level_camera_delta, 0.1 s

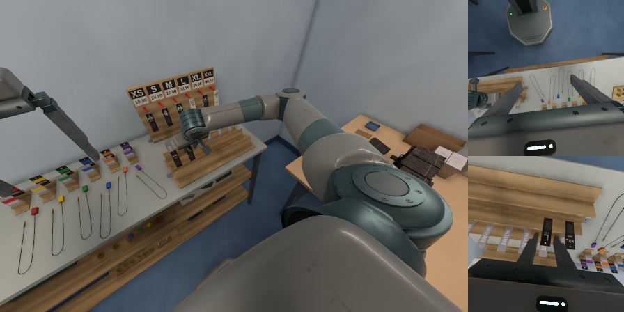R -204 517 501, -30 86 42, -81 0 -59, 39. L -354 247 179, 0 100 0, -80 0 -60, 128. Base. Camera 619, 0 75 66, 100 0 0

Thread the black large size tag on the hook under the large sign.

R495514507500500500500 L500500500 B500500500
